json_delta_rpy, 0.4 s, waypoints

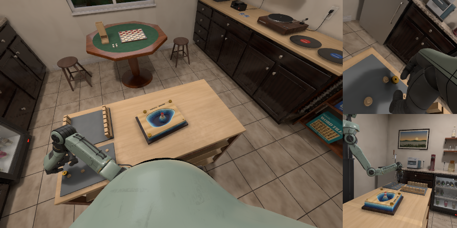R 368 522 56, 0 0 -100, -39 92 0, 17, tips 22 31 129, 23 82 130, 8 53 89, -13 48 80. Base. Camera 103 -11 796, 59 -9 -80, -15 -99 0

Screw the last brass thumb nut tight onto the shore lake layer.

{"arm": {"position": {"x": -8.6, "y": 37.6, "z": -6.9}, "rotation": {"roll": -0.1, "pitch": -0.1, "yaw": 22.2}, "thumb": {"thumb_x": -0.3, "thumb_y": -0.3, "thumb_z": 0.1}, "index": {"index_x": -0.4, "index_y": 0.0, "index_z": -0.1}, "middle": {"middle_x": 0.0, "middle_y": 0.0, "middle_z": 0.1}, "ring": {"ring_x": 0.0, "ring_y": -0.2, "ring_z": -0.5}}}
